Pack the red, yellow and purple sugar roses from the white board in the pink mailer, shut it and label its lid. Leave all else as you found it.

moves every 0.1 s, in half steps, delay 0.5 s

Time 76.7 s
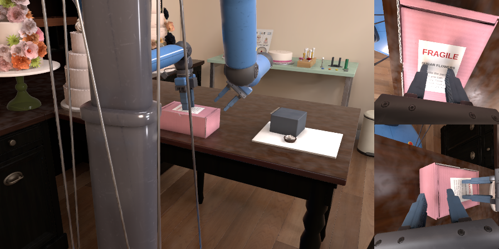C521 R532601566432573493427435522040e540551498 L502608580512599494547500588036e445550521

L558490468
L543504474
L515516491
L502516499
L498512501
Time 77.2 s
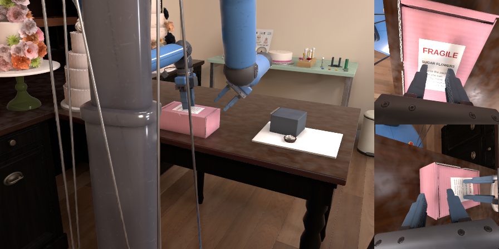C521 R532601567433574493427435522040e540551498 L503607580512599494547500588036e445550521

hold
hold
hold
hold
hold
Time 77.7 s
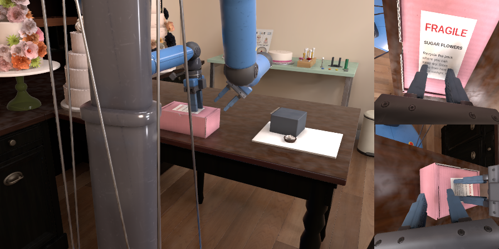C521 R532601566433574493427435522040e540551498 L511608575512599494547500588036e449549521

L493476501498500501504
L483442501498500501521
L461428502
L439434499499500498534
L432446497
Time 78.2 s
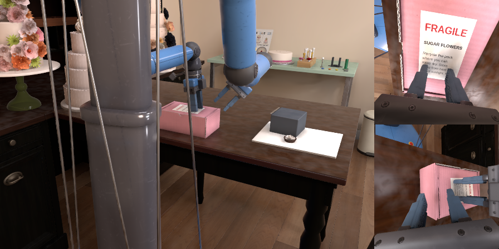C521 R532601566433574493427435522040e540551498 L511608575512599494547499588036e448549521

L440458498
L466476498
L490492500
hold
hold
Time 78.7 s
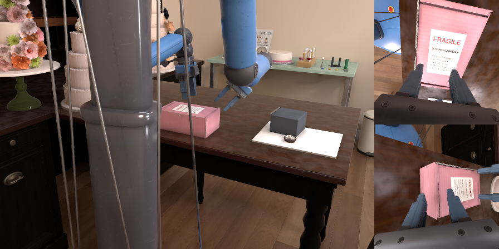C521 R532601567433574493427435522040e540551498 L501593576513599494547500588059e444551519

hold
hold
hold
hold
hold
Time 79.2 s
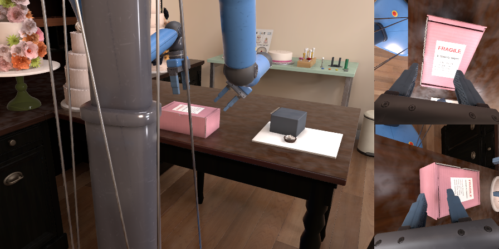C521 R532601567433574493427435522040e540551498 L495589575513599493547500588070e441552518

hold
hold
hold
hold
hold
hold
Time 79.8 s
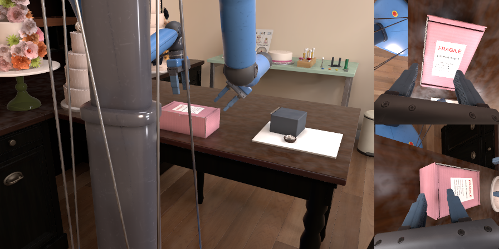C521 R532601567433574493427435522040e540551498 L495589575513599493547500588070e441552518

hold
hold
hold
hold
hold
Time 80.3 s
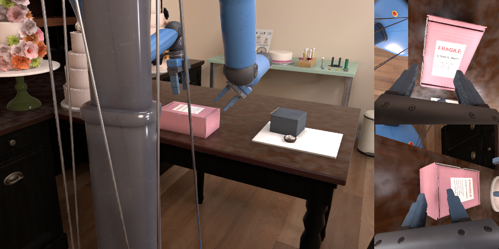C521 R532601567433574493427435522040e540551498 L495589575513599493547500588070e441552518

hold
hold
hold
hold
hold
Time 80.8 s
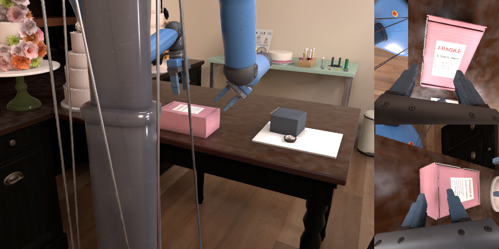C521 R532601567433574493427435522040e540551498 L495589575513599493547500588070e441552518

done
